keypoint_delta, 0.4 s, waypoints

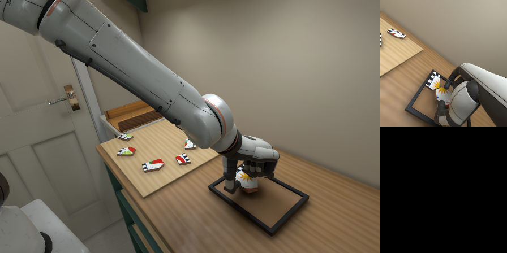R 108 421 471, 2 100 3, 79 -3 61, 23, tips 24 36 155, 24 97 157, 9 64 89, -14 60 80, -31 60 72. Base. Camera 455, -5 44 90, 99 11 0

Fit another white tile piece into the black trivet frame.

R502511498510499514486499496t500505499i500495498m500500500r500500500l500500500 B500500500
